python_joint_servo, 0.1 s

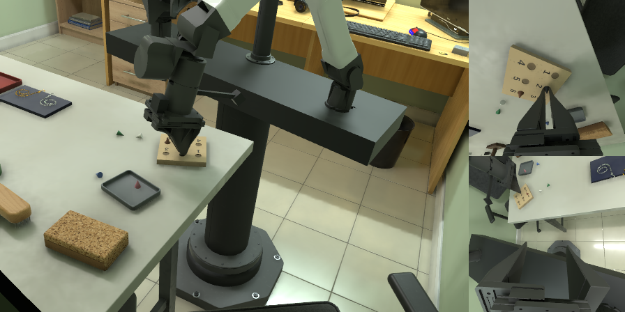R joints 62 -61 148 56 99 -120, 207 -162 184, 42 45 -79, 9 -89 -46, 75. L joints 24 34 94 38 90 4, 440 126 27, 23 -10 -97, 35 94 -1, 8. Camera 998 587 508, -71 -43 -56, -58 81 11
right.servo_j([1.085, -1.061, 2.588, 0.970, 1.734, -2.094])
right.gripper.move(0.075)
left.servo_j([0.425, 0.601, 1.633, 0.656, 1.579, 0.066])
left.gripper.move(0.008)

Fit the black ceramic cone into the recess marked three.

left.servo_j([0.425, 0.601, 1.630, 0.661, 1.579, 0.066])
